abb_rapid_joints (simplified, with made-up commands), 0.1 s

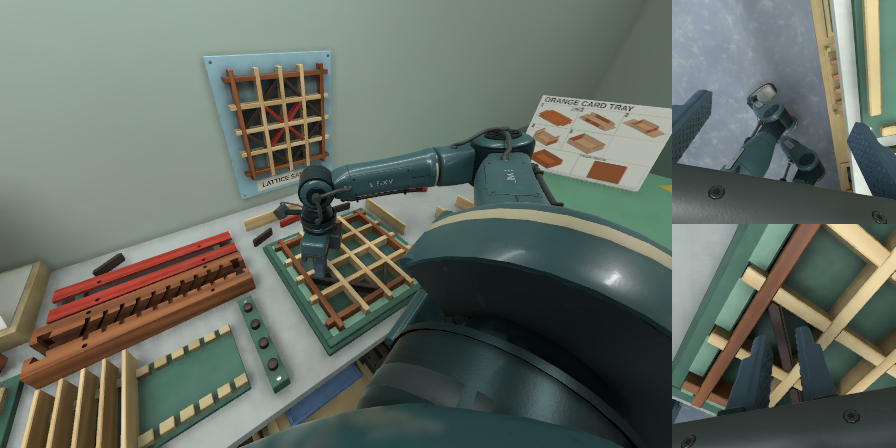R joints 89 79 -100 122 -96 81 13, 359 -340 66, 0 0 -100, 50 -86 0, 21. L joints 102 94 -96 128 -87 95 81, 308 387 147, 0 0 -100, 72 -69 0, 110. Torso joints 402. Base. Head -50 38. Camera 84 -66 493, 51 -60 -62, -77 -64 0
T_ROB_R: MoveAbsJ [88.9,78.6,-99.6,121.6,-95.9,81.2,13.1], v10, fine, tool0;
T_ROB_R: g_MoveTo 20.7;
T_ROB_L: MoveAbsJ [102.3,93.6,-96.0,128.0,-87.0,95.4,81.0], v10, fine, tool0;
T_ROB_L: g_MoveTo 110.0;
Set_torso [402.2];
Set_base [0.0,0.0,0.0];
Set_head [-50.0,38.0];

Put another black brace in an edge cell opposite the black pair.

T_ROB_R: MoveAbsJ [91.6,72.8,-100.6,113.0,-93.3,81.6,-1.1], v400, fine, tool0;
T_ROB_R: g_MoveTo 25.7;
T_ROB_L: MoveAbsJ [102.2,93.6,-96.2,128.0,-87.1,95.1,80.9], v10, fine, tool0;
Set_torso [403.3];
Set_base [0.0,-0.1,0.0];
